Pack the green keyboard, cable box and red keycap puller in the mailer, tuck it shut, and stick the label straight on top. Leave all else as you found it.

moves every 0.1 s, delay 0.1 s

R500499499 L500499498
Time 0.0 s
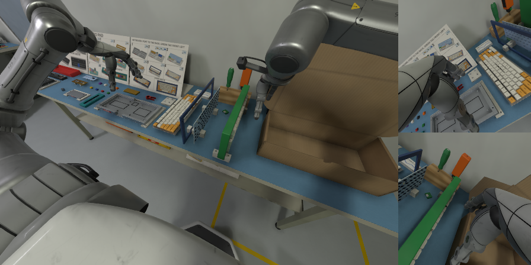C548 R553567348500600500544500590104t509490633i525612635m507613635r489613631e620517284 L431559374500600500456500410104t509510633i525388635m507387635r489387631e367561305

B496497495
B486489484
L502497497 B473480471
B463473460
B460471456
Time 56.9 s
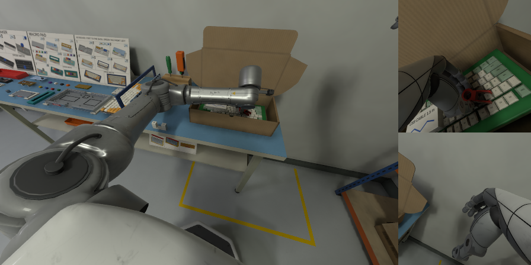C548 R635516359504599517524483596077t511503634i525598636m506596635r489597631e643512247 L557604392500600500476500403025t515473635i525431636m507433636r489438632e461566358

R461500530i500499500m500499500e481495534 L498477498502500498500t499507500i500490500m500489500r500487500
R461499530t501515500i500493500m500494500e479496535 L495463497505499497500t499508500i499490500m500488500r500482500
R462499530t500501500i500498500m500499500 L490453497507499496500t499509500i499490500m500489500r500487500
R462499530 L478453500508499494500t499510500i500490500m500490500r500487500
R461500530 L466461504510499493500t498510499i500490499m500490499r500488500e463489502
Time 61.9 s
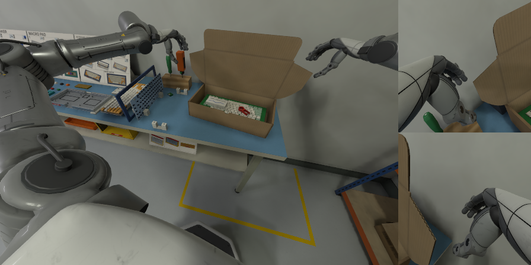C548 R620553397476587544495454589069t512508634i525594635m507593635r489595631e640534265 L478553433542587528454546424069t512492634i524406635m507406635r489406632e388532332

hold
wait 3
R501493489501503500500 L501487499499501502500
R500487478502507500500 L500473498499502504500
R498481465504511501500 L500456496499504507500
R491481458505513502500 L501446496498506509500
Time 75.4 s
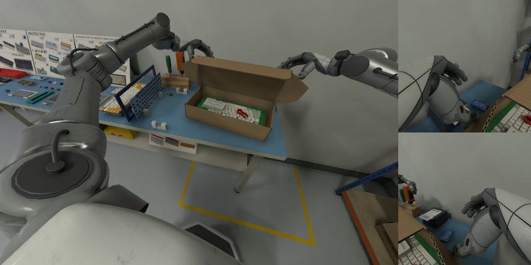C548 R591561393439574529506468594071t511507634i525594635m507594635r489595631e639541267 L508561430563573474435532432068t512491634i525406636m506407635r488405631e414542352

R511499509498509495500 L497498517503493505500
R517500510497512492500e494484508 L495498522504489507500t500502500
R521499506498513490500 L491498520507487509500t500501500
R521498498500513488500t500498500 L487498514509487509500
R519499492501513488500t499497500 L484499508511487507500
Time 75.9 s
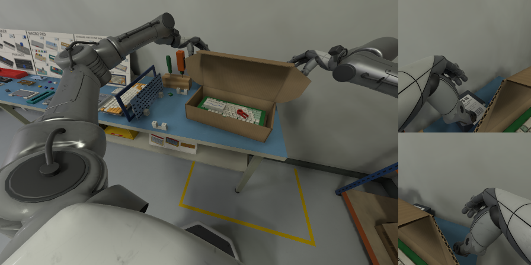C548 R600562397455582535518470594066t512512634i525594635m507594635r489595631e638535268 L505562440557582490443530424069t512492634i525406636m506407635r488405631e416538352

R517498490503513487500 L484498506512487506500
R515499490504512487500 L483498505513488505500e484485490
R515500490506511488500 L484498504513489504500e484489489
R514500489507510488500 L484499501514490503500e484500491
R512500487507509488500 L486499498514491502500e483515492
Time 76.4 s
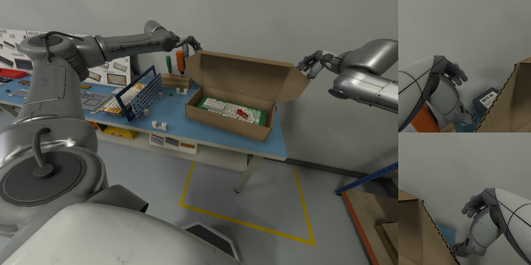C548 R609561393483586549530457585069t512509634i525594635m507594635r489595631e641538264 L495561445547586520457542420069t512492634i525406636m506407635r488405631e406531346

R510499486508509488500 L486500496515492501500
R509500485509509488500 L485500496515491501500
R507501484507507490500 L485501494513492500500
R504501484505505493500 L486501491509495500500
R501501487e503503496 L490500492505498500500
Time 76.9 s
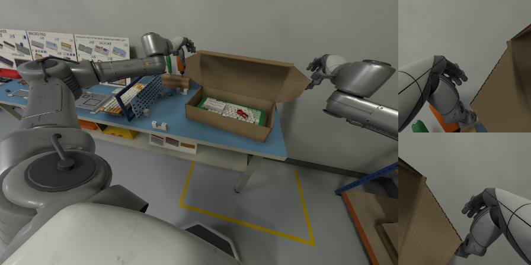C548 R615561387508579561532440573069t512509634i525594635m507594635r489595631e644547259 L487561444540579547467560427069t512492634i525406636m506407635r488405631e396543341

R500501492501501499500 L495499495
L499500498
hold
hold
hold
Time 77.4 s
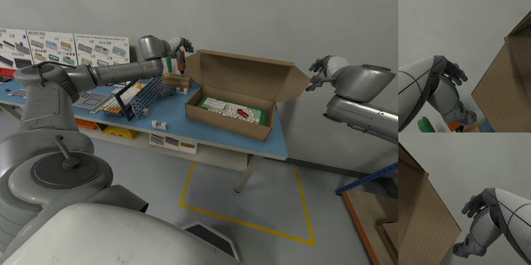C548 R615560384511577562532438571069t512509634i525594635m507594635r489595631e645547257 L485561443539578549468562429069t512492634i525406636m506407635r488405631e393546339

hold
R500498498 L501498498
hold
L501498498
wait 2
R497500496 L501499495
R492500495501500499500 L503500490501500499500
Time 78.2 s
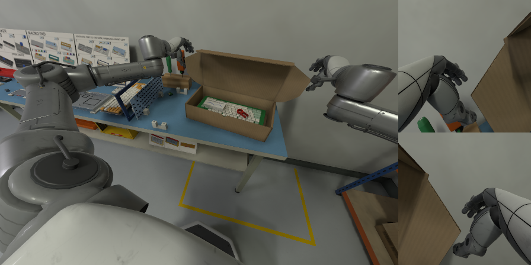C548 R615560384511577562532438572069t512509634i525594635m507594635r489595631e645547257 L485561443540578549468562428069t512492634i525406636m506407635r488405631e393546339

R487501495 L506500486
R484501495 L509502484500500500500
R482502493499500501500 L509501482499500501500
R482503492498500501500 L508502480498500501500
R481502493497500501500 L508502480498500501500e499494499
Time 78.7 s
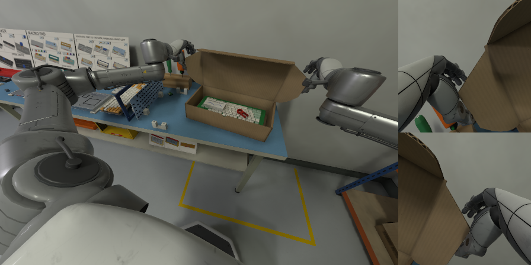C548 R608561381511577562532438572069t512508634i525594635m507594635r489595631e645548258 L489562435539578549468562428070t512493634i525406636m506407635r488405631e391547338

R480502494 L509502481498500501500e500493500
R480502496499500501500 L511501482t500498500e501499502
R481502497 L512501482
R484501498 L512500486499500500500
R488501498t500499500 L510500490t500497500
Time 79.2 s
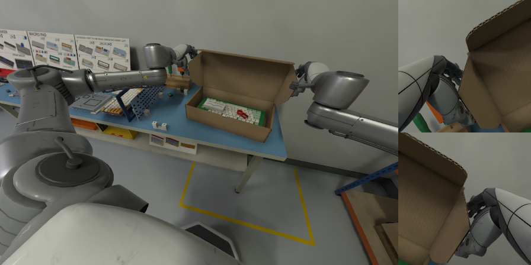C548 R598564379510579560532440573069t512509634i525594635m507594635r489595631e643549262 L493564427538579548467560427070t511493634i525406636m506407635r488405631e390547336

R494500499 L506499494
R498499499
Lt501497500
hold
Rt500499500 L502499499
R500499500498498503500 L503499499497502499500t500497501
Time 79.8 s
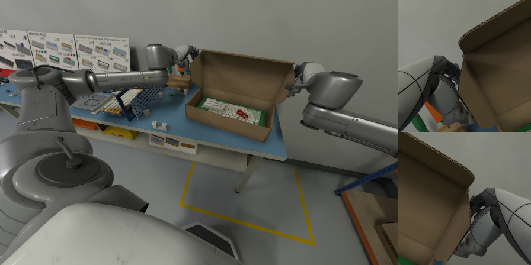C548 R595564379510579560532440573069t512508634i525594635m507594635r489595631e642550264 L495564425538580547467559427069t512492634i525406636m506407635r488405631e391547337

R499499501496496506500 L504499500493505499500
R499499503494494510500t500499500 L506500501489507499500
R499500504492491512500e502487496 L507500501486509499500e506490505
R499500505491489513500 L507499501484510498500e511473506
R498499504492489514500 L507498500484510497500t500498500
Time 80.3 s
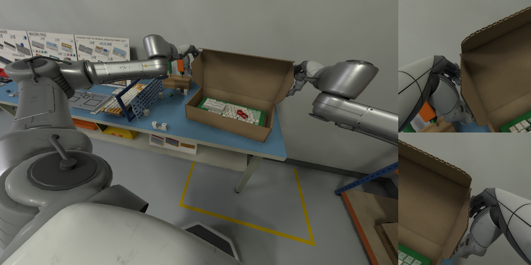C548 R594565381491586551531454583070t512508634i525594635m507594635r489595631e643547262 L498566425545585526458546422068t512491634i525406636m506407635r488405631e392542338

R497497503494489515500 L505495500486510496500
R496497503496489515500t500501500 L506497498486511495500t500499499
R495497503497488514500 L507497497487512494500t500500499
R495496504499487513500 L508496496489513493500
R495495503501486513500t500502500 L508495496491514491500
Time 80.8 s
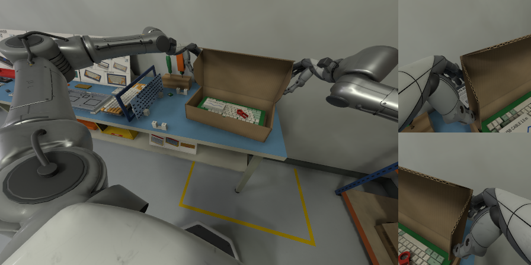C548 R590564383460584537521469593071t511507634i525594635m507594635r489595631e643541260 L501564424555583494445531423068t512491634i525406636m506407635r488405631e399530341

R494495502503486512500 L508495495492514490500
R495495502504489509500 L507495495494512491500
R497496501503493507500t500503500 L505496496497509494500t500499500
R498497499501496504500 L503497497498505497500
Rt501504500 L501498498499501499500
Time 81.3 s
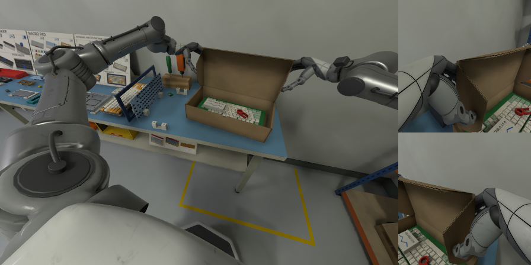C548 R587562384439574530507468594071t511507634i525594635m507594635r489595631e643538260 L505562422563573474434533433069t512492633i525406636m506407635r488405631e405539347

Lt500499501
hold
hold
R500495496 L498495496
R499491491t501504501 L495492492
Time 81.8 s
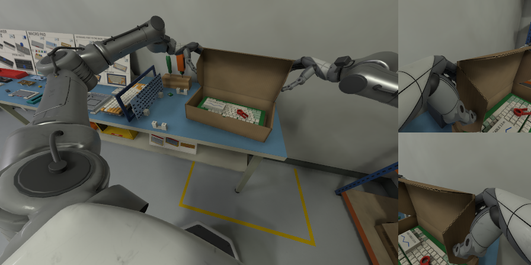C548 R587562384439574529507468595070t512508634i525594635m507594635r489595631e643538261 L504562422563573473434533432069t512492634i525406636m506407635r488405631e406540347

R496494484e504494491 L492494485500499500500
R493500479 L490499480t500497500i500502500m500501500
R491506477498500502500i500499500 L490505478498500501500t500491500i499505500m500503500r501506500
R491510478496500503500t500501500 L491509478496500502500t500486499i499509500m500505500
R492511483496500502500 L493510482495500502500t500489499i499508500m500503500r500505500
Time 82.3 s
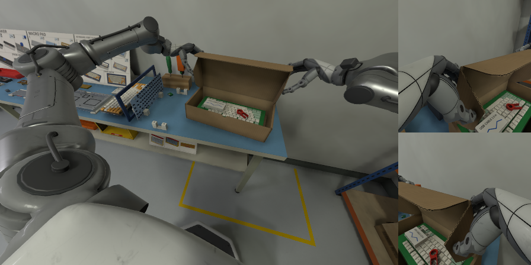C548 R584561376438573528507470595068t512510635i525594635m507594635r489595631e646536255 L500562414563573473434531431064t512488634i525407636m506409635r489409631e398538342

R494508487497500502500 L495508487496500502500t500493499i500508500m500504500r500503500
R497504493498499501500t500500499 L497505492t500497500m500505500r500506500
Lt499500500m500504500
Rt500500499 Lt499502500i499504500r500504500
Lt499502500i499502500m500502500r500501500
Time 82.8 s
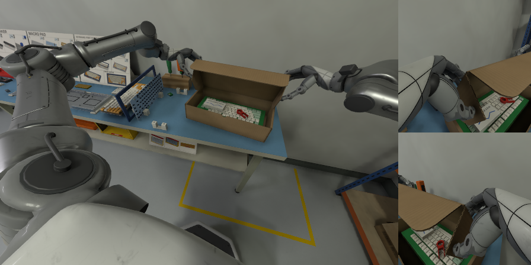C548 R582565372437573525507474596069t512508634i525593635m507594635r489595631e647537252 L498565409561573470434527430055t513483634i525411636m507412636r489415632e394537339

Rt500501500 Lt499502500m500501500
hold
R499499498 L500500498499500500500t499502500i500501500
R498502495499501501500t500502501 L499503495498500501500
R496506492497501502500 L497506492497500501500
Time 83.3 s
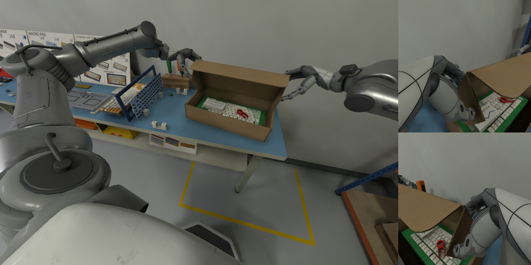C548 R582565371437573525507474596070t512507633i525593635m507594635r489595631e647537252 L498565409561573469434526430058t513486634i525411636m507412636r489415632e394537339

R494510488495500502500 L496511488496500502500t500501500
R493513486494500502500t500502500 L495514486494500503500r500501500
R495512488495500503500 L496515487494500503500r500501500
R497510492497500502500 L498512490495501502500r499500500
R498505496498500501500 L499508494497501502500r499500500
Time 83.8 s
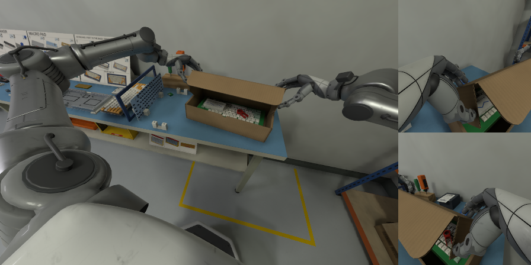C548 R579571366434573519508482598070t512508634i525593635m507594635r489595631e648539251 L495570404559572464433519428060t512488634i525412636m507412636r490412631e392537337

R499502498 Lr499500500
Rt501503500
Lr499500500
R501497499t500501500i500503500m500502500r500502500
R507491498t499497500i500506500m500505500r500506500
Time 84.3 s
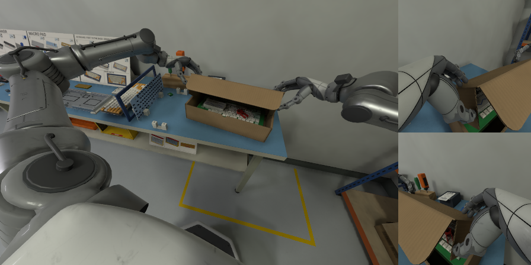C548 R579572365434573518508483598070t512508634i525593635m507594635r489595631e648540250 L495571403558572463432518428061t512488634i525412636m507411636r489410631e392537337

R513482497t499492500i500509500m500509500r500509500
R513470495497502496500t499491500e499473495
R509462494494504492500t499494500r500503500
R501462494493506488500t500498500
R493467495491507487500
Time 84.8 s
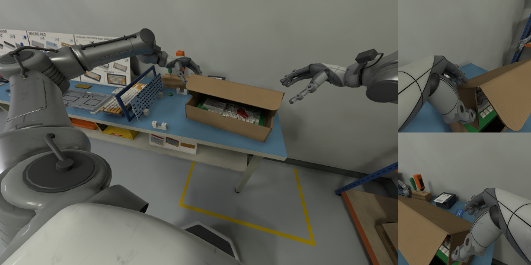C548 R584559364440578516511488599088t510498634i525603635m507603635r489604631e648530248 L495572403558572463432517428061t512489634i525412636m507411636r488409631e392537337

R486471498491507486500 L501501498
R482476500491507486500
R477481503491507486500
R472487506491507486500e469469535
R465494510491507485500
